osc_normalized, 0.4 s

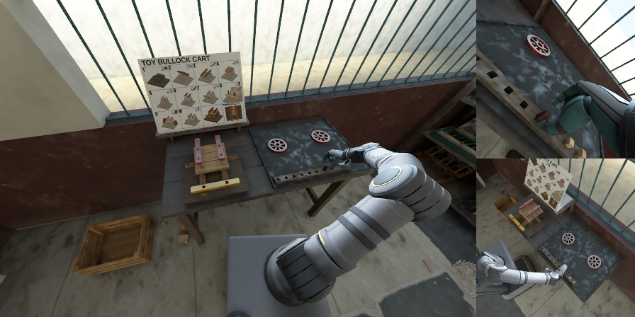R 490 -301 836, 0 0 -100, 98 20 0, 22, tips 13 16 105, 13 63 105, 5 37 62. Base. Camera 17 156 1448, 65 -2 -76, -3 -100 0

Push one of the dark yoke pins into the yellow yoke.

[-0.002, 0.000, -0.071, 0.007, 0.000, 0.007, 0.80, 0.001, 0.034, 0.000, 0.000, -0.048, 0.000, 0.000, 0.000, 0.000, 0.000, 0.000, 0.000]
